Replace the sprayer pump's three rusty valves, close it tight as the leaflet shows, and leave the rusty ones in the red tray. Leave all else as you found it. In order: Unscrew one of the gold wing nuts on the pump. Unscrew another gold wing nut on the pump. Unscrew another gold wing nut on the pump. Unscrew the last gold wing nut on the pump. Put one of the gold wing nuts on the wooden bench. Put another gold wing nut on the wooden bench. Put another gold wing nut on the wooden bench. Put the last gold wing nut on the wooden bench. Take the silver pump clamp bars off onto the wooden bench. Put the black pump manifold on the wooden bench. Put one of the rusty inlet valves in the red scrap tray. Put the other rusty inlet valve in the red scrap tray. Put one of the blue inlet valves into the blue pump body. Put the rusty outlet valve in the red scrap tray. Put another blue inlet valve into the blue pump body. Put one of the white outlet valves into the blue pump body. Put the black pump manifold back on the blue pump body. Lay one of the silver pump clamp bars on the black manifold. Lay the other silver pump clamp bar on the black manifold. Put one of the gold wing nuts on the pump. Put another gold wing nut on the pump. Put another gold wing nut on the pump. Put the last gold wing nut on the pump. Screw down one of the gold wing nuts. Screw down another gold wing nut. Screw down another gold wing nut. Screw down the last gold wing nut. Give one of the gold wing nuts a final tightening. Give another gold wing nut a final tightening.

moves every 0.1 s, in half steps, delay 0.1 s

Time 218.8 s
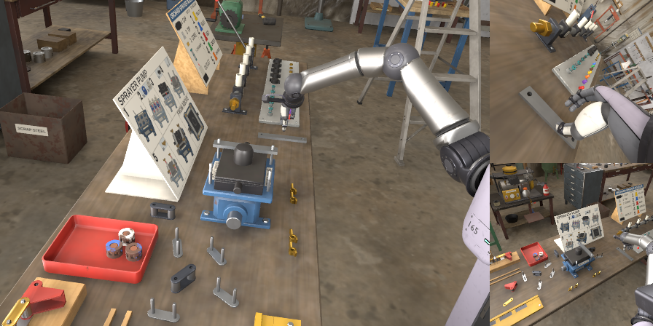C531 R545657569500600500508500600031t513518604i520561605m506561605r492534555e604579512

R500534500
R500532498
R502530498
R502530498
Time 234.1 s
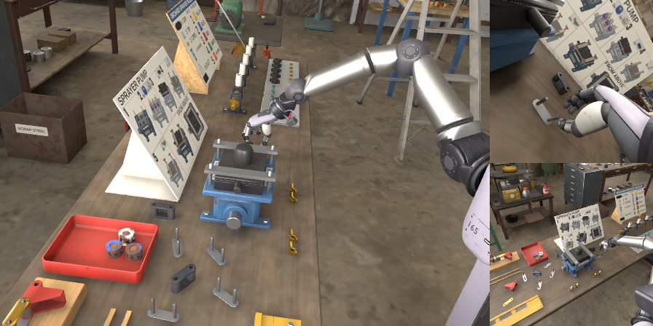C531 R521654527501600500401501516019t513524604i520555605m505555605r492534556e610577515

R502536496500500502500
R502552496
R502556496
R502548498
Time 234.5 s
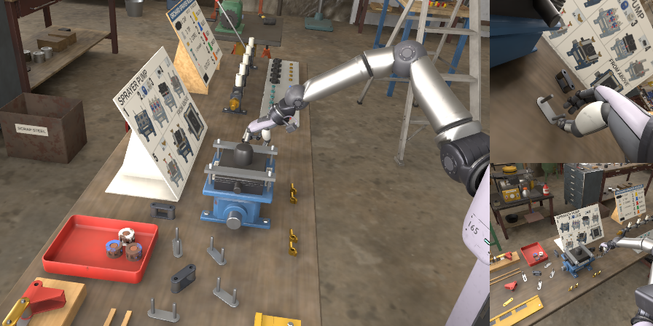C531 R521659527500600500401500516019t513524604i520555605m505555605r492534556e609578514

R502536498
R496522498
R490510500
R486504499
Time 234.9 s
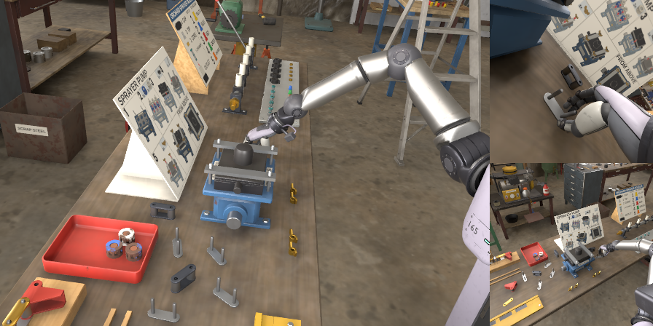C531 R521665527500600500401500516019t513524604i520555605m505555605r492534556e606580514

R482500501
R482498501
R482498501
R482498501
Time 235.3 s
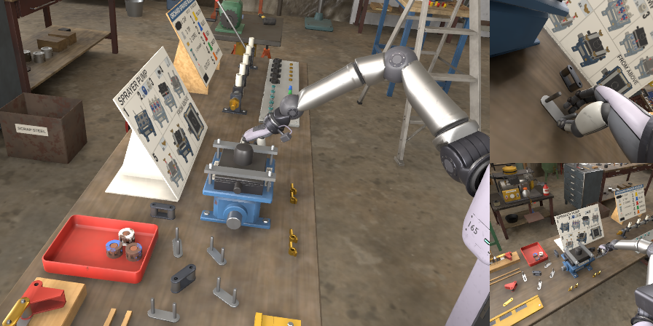C531 R518666527500600500401500516019t513524604i520555605m505555605r492534556e604582515

R482498501
R482498501
R484498499
R492494500
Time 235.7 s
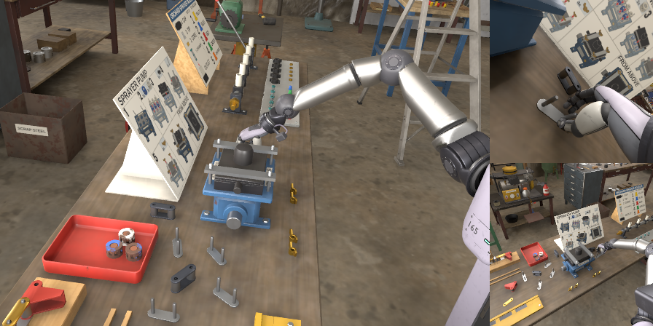C531 R516666527500600500401500516019t513524604i520555605m505555605r492534556e603584515

R502488498
R506472498
R506456498
R504442498
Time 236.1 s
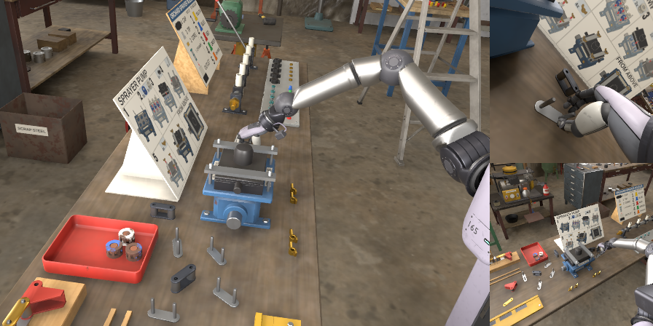C531 R515664528500600500401500516019t513524604i520555605m505555605r492534556e603584515

R502440498
R502450498
R502466498
hold
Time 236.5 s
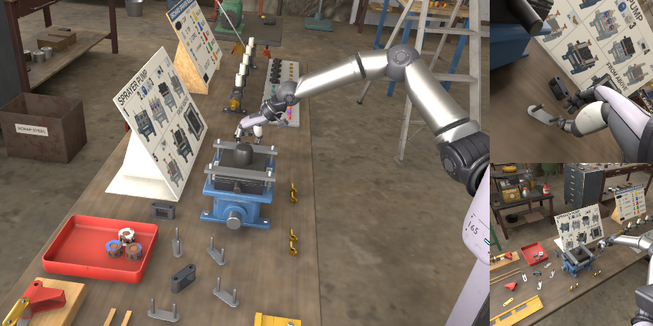C531 R515655527500600500401500516019t513524604i520555605m505555605r492534556e605581514

hold
hold
hold
R533494485t500496500i500504500m500504500e524478499
R563492471e546454492
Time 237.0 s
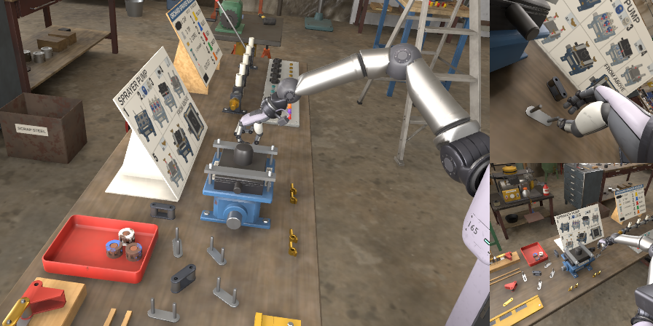C531 R515654527500600500401500516019t513524604i520555605m505555605r492534556e606580514

R590490458t500496500e557430473
R600490453e547414442
R594492454e533416425
R580494458e522428421
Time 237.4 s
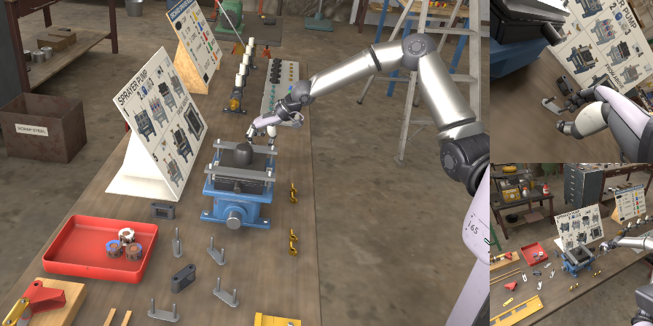C531 R526653522500600500401500516026t513520604i520559605m505559605r492534556e613571510

R566496459e515444427
R554498456500500500500e509456434
R546498454e509464442
R540500450500498500500e506470446
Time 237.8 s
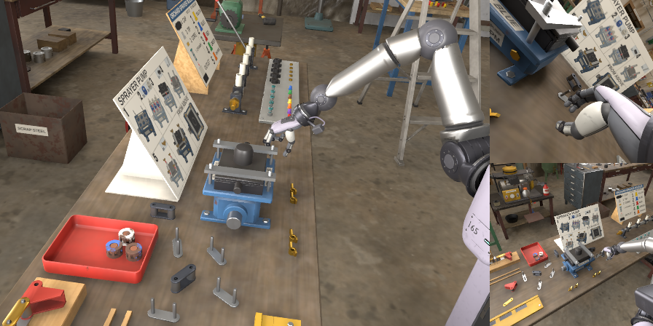C531 R538652515500600500401500516027t513520604i520559605m505559605r492534556e616561499

R535502442502496500500e506474450
R529504435e504478454
R525504431500494500500e502480454
R521504429e493482442
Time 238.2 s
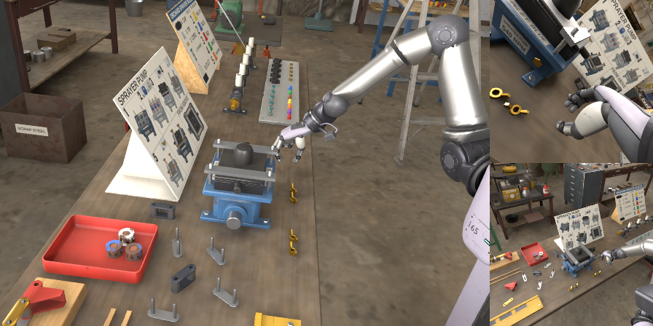C531 R543653507499600500401499514027t513520604i520559605m505559605r492534556e617556491

R517506429500494500500e480482417
R513508427e471486397
R510512422502496500500
R508518418500496500500
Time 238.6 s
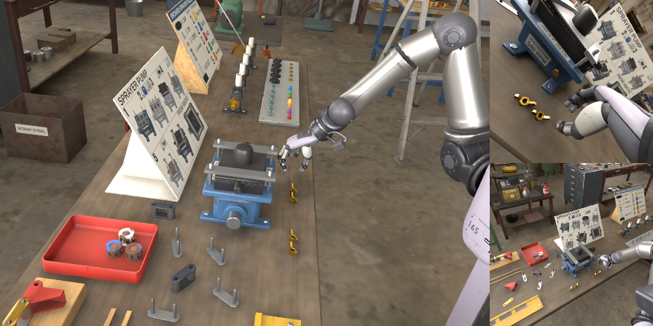C531 R546654496500600500401500512027t513520604i520559605m505559605r492534556e615553479

R502522422
R497524432
R496518454
hold
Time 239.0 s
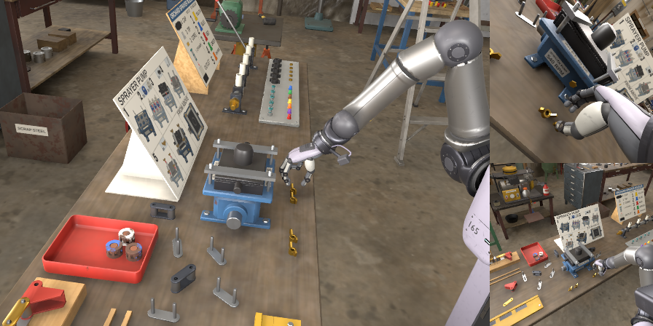C531 R547657484500600500400500510027t513520604i520559605m505559605r492534556e610554463

hold
R500500496
hold
hold
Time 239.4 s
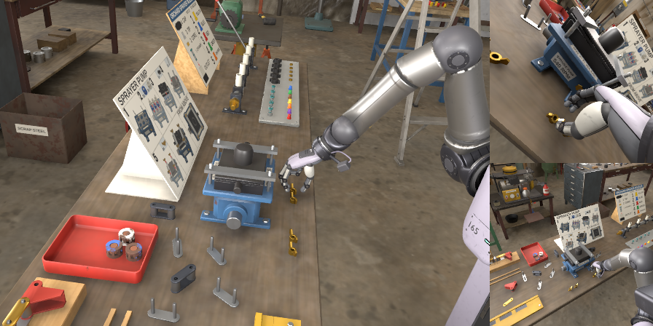C531 R546658481500600500400500510027t513520604i520559605m505559605r492534556e608555459

R500516498500494500500
R502532500500488500500
R502546500
R502546500t500504500i500496500m500497500e453534480
R500534498t500505500i500495500m500496500e465526484
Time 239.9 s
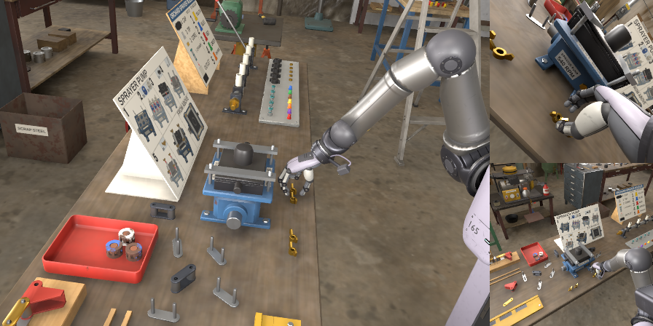C531 R546662481500600500400500506027t513520604i520559605m505559605r492534556e604558457

R502520498t500505500i500495500e480516491
Rt500504500i500495500m500496500e490508496
R502502498t500504500i500495500m500496500
Rt500504500i500495500m500496500
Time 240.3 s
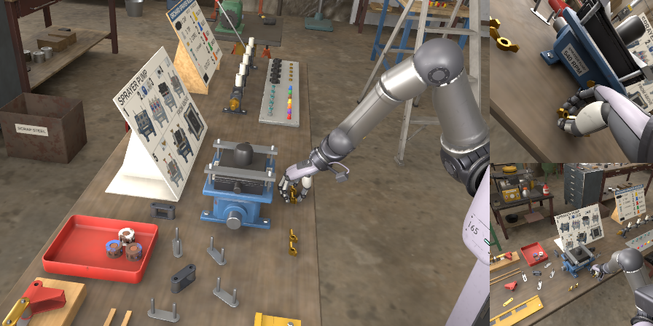C531 R546667481500600500400500505017t513525604i520553605m505555605r492534556e600561455

Rt500504500i500494500m500496500
Rt500499500i499494500m500496500
Rt500504499i499498499m500499500
Rt501511496i498496497m500497498r500500498
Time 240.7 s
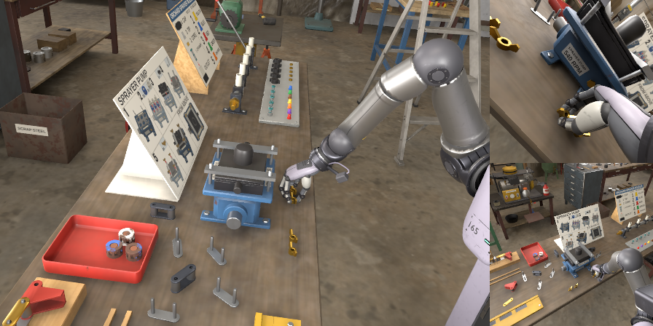C531 R546667481500600500400500505011t513526605i521549606m505551605r492534556e600561455

Rt502517494i499495497m500496497
Rt502513496i499495498m500496498r500500497
Rt501511497i499494498
Rm500495498r500500498
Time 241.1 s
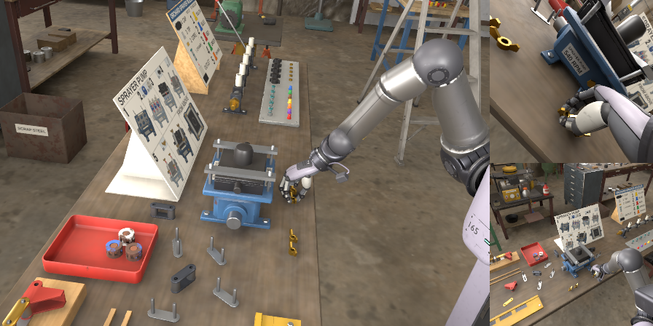C531 R546667481500600500400500505009t513529604i520549605m505551605r492534554e600561455

Ri498493498r500500498
hold
Rt502511496m500494498r500500498
Rt502512496r500500498
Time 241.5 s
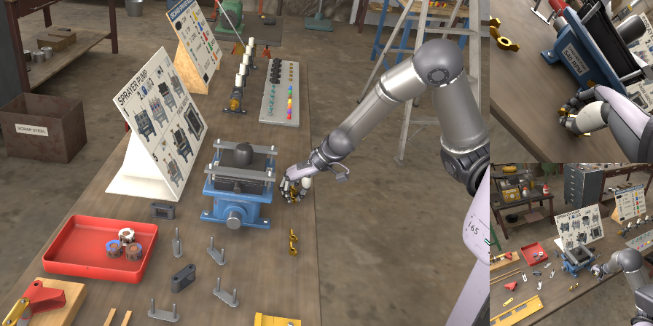C531 R546667481500600500400500505009t512529604i520549605m505551605r492534551e600561455

Rr500500498
R500492498t502513496i499492497m500494497r500501498
R500456498
R502420498
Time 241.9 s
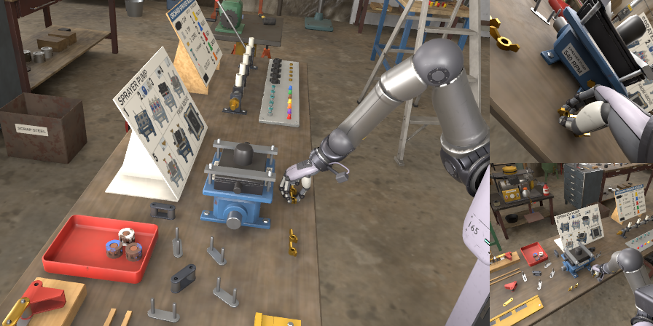C531 R546667481500600500400500505009t512529604i520549605m505551605r492534549e600561455

R502402498t502514495r500501499
R504406500e604448589
R500414500t502515495m500493497e584464550
R498416500502498502500r499501499e559480475
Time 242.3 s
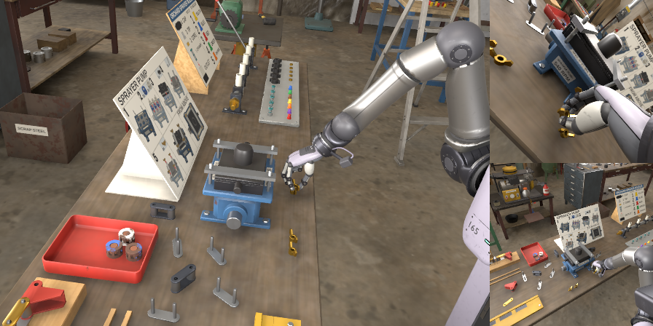C531 R547654481500600499400500505008t513529604i521548605m505551605r492535547e613553465

R498402500i498492497e545492402
R500386498e540504366
R500374496
R492376500500502498500
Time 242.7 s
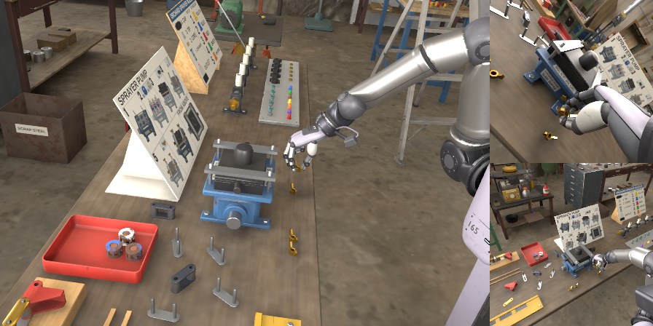C531 R546640482498600500400498503008t513529604i521548605m506551605r491536547e622550456

R462402506
R425432511500504498500
R389464517500504498500
R367484520500504498500e391538519
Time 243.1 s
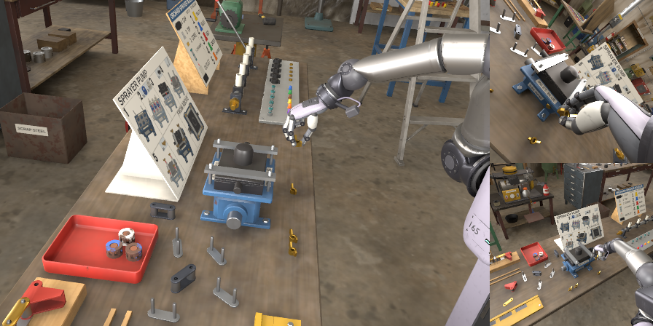C531 R542623482499600500400499504008t513529604i520548605m506551605r491536547e622553445

R355494521500506500500e381548527
R353498521e380560531
R351500521500506502500
R355502521
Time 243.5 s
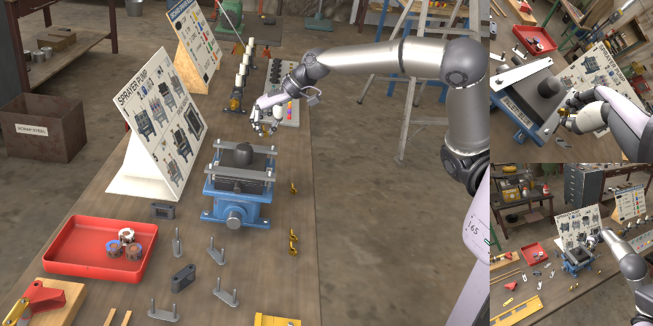C531 R520621486501600500400501507008t513529604i520548605m506551605r491536547e605559448

R373512520
R399522517
R435528511500502504500
R468528505t503515494
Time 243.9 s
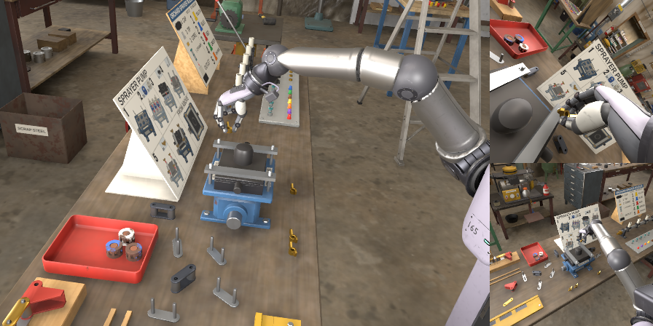C531 R499623489501600500400501509008t513529604i520548605m506551605r491536547e589571456

hold
R498508498
hold
hold
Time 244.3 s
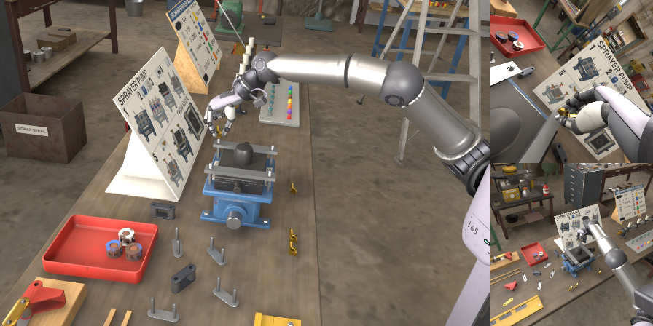C531 R495626490500600500400500509008t513529604i521548605m506551605r491536547e585574458

hold
hold
R504504498
R506508498
R504514498
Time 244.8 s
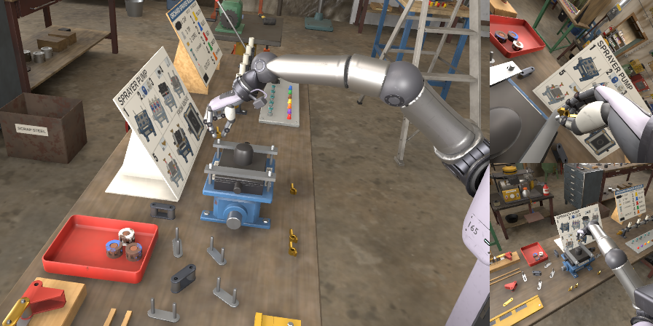C531 R495627490499600500400499509008t513529604i521549605m506551605r491536547e585574458

R504514498t502511497i498494498m499494498
R502512498t501504499i499498499m500498499
Rt500499500i500501500m500501500
R502504498t500498500i500502500m501503500
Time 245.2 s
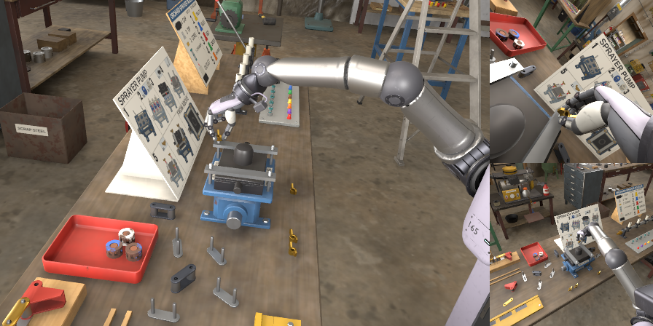C531 R495629490499600500400499509009t513528604i520549605m505550605r491536547e585574458

Rt500498500i500503500m500504500
Rt500497500i500504500m500505500
Rt500493500i500509500m500506500r500499504
Rt500494500i500507500r501497505
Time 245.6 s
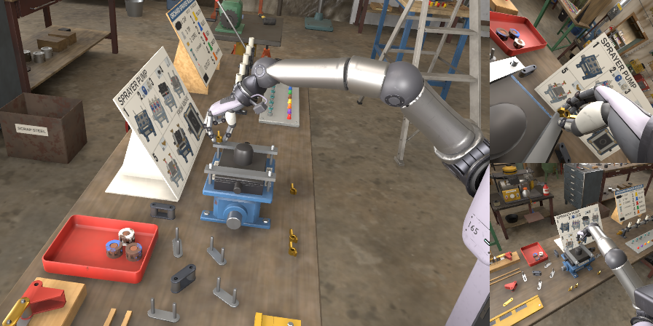C531 R495630490499600500400499509015t513525604i520552605m506554605r491536547e585575458

Rr501498506
Rr500499505
Rr500500504
hold
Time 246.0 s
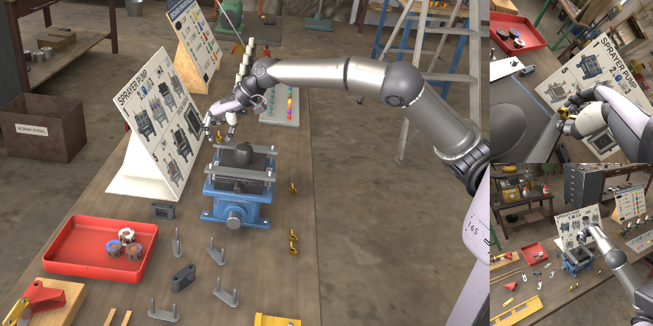C531 R495630490499600500400499509027t513520604i520559605m506559605r492534553e585575458

R502498500500502500500e507486522
Re514476543
Re519472559
R502496498500500500500e519476565
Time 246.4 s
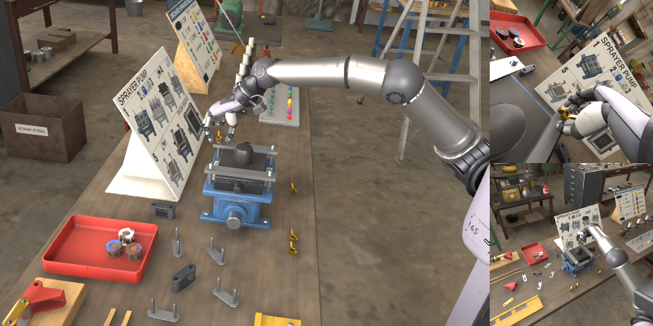C531 R495630490500600500401500510027t513519604i520559605m506559605r492534555e586573460

Re519480565
Re517486565
Re517490565
Re515496565
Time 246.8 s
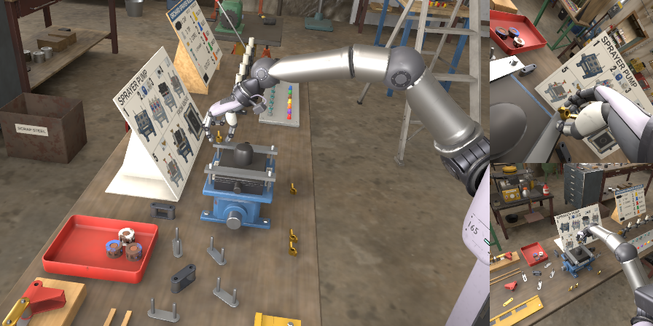C531 R495630490500600500401500510027t513519604i520559605m506559605r492534555e589570470

Re513500563
Re511506563
Re511510563
Re509516564
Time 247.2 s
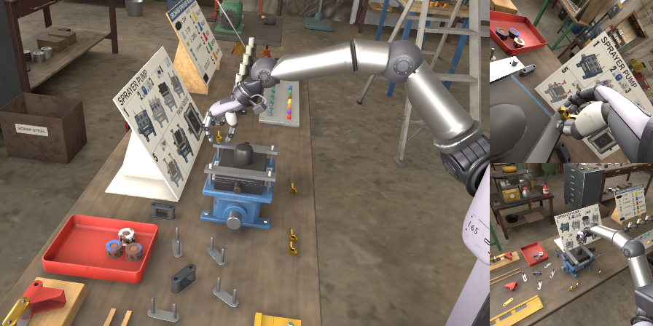C531 R495630490500600500401500510027t513519604i520559605m506559605r492534555e591569480

Re509520564
Re507526564
Re505532564
Re503538564
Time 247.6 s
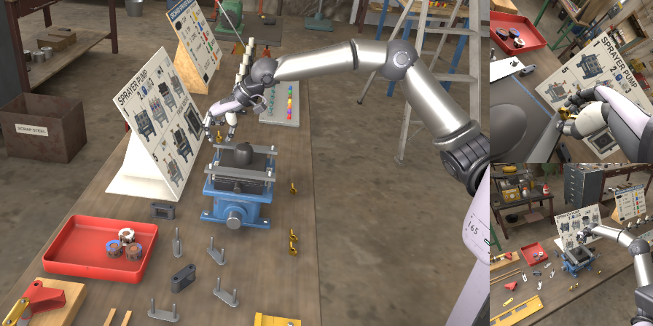C531 R495630490500600500400500510027t513519604i520559605m506559605r492534555e592572489

Re501544562
R502494500e499548558
R502474500e500534542
R502448500e503514520
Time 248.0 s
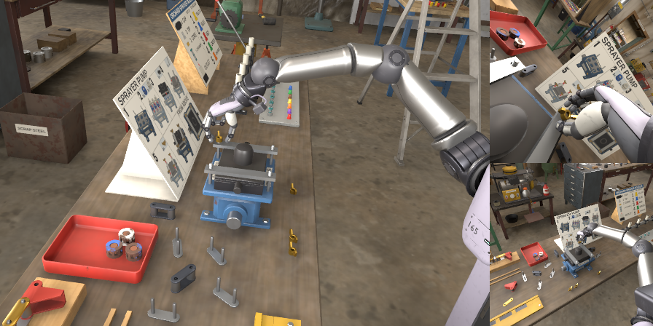C531 R495630489500600500400500510027t513519604i520559605m506559605r492534555e593578499

R517438487e514490509
R536442466e528474505
R561460441e543466514
R582476420e553462516
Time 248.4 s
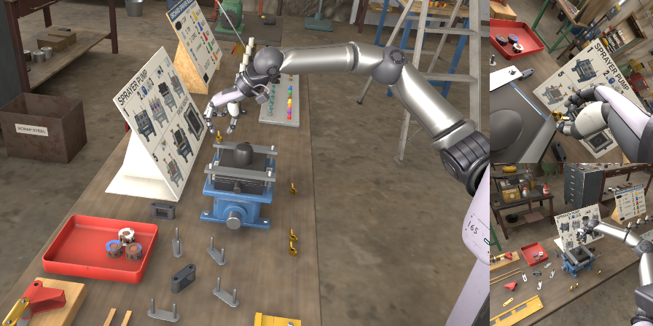C531 R497622488500600500401500510027t513519604i520559605m506559605r492534555e594578502

R596488406e557458515
R603494401e558456507
R607498399e554456498
R607500399e551456490
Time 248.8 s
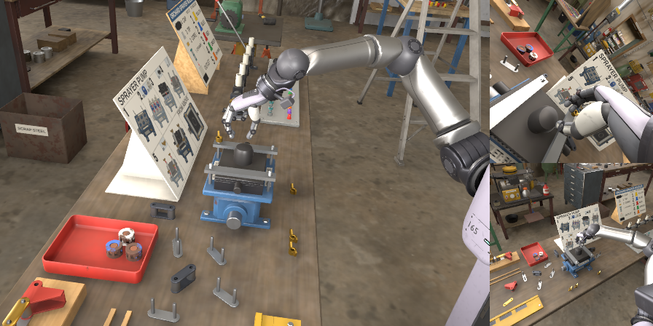C531 R510620475499600500401499510027t513519604i520559605m506559605r492534555e603572504

R607500399e547458484
R605500399e541460480
R605500399e529474487
R603504401502500498500e512492497
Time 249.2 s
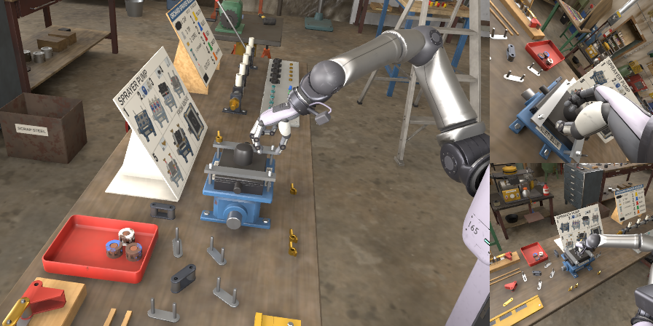C531 R526620459499600500401499510027t513519604i520559605m506559605r492534555e610565502

R586524418e490512510
R565550439e471528515
R540582462e451548524
R519606479e441558523
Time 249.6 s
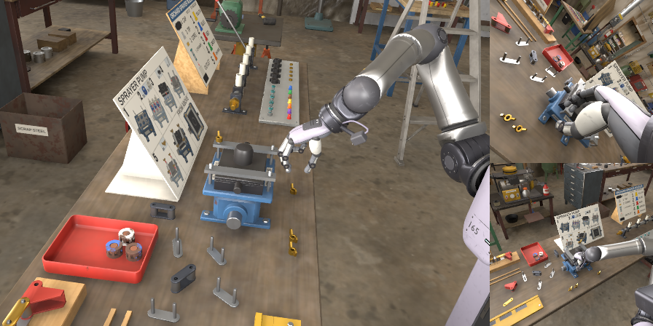C531 R540623446500600501401500510027t513519604i520559605m506559605r492534555e611565502

R508620490e443554515
R502626494498498500500e448544502
R502628496e450536492
R502624496e451534486
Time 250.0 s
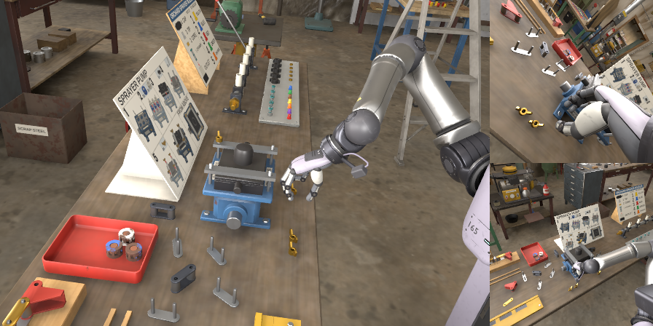C531 R543640444500600501401500510027t513519604i520559605m506559605r492534555e602573504

R504598498
R504564498
hold
hold
